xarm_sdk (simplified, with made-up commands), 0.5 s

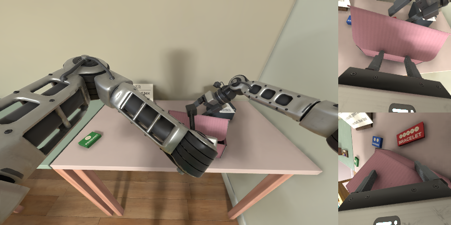R 592 -5 1033, 8 64 -77, 51 -69 -52, 104. L 411 4 1050, 77 -2 -64, -2 -100 0, 56. Base. Head 14 36. Camera 125 21 1358, 79 20 -59, 24 -97 0
right.set_servo_cartesian([591.8, -4.6, 1033.4, -145.7, -22.0, 22.0])
right.set_gripper_position(804)
left.set_servo_cartesian([411.1, 4.0, 1050.2, -179.7, -50.1, -1.5])
left.set_gripper_position(435)
base.move(0.0, 0.0, 0.0)
head.move(14.0, 36.0)

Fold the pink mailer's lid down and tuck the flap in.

right.set_servo_cartesian([590.0, -3.9, 1030.3, -146.0, -22.8, 22.2])
right.set_gripper_position(803)
left.set_servo_cartesian([446.6, 3.6, 1024.1, -180.0, -51.7, -1.5])
base.move(0.0, 0.1, 0.0)
